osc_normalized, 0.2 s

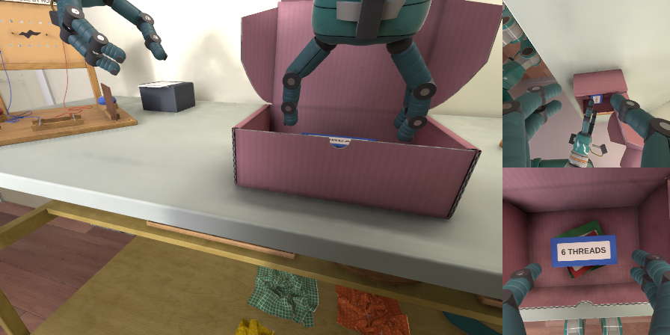R 481 2 866, 35 -1 -94, -2 -100 0, 109, tips 0 -64 145, 12 62 146, -12 63 146. L 482 283 937, -1 -64 -77, 98 -14 10, 59, tips 0 39 146, 12 -38 147, -12 -38 147. Base. Head 17 25. Camera 183 27 935, 86 26 -43, 29 -96 0

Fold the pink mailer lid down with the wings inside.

[-0.060, -0.045, 0.186, 0.072, 0.050, -0.018, -0.56, 0.000, 0.056, 0.000, 0.000, -0.055, 0.000, 0.000, -0.062, 0.001, 0.000, 0.000, 0.000, 0.000, 0.000, 0.000, 0.05, 0.000, 0.000, 0.000, 0.000, 0.000, 0.000, 0.000, 0.000, 0.000, 0.000, 0.000, 0.000, 0.000, 0.000]
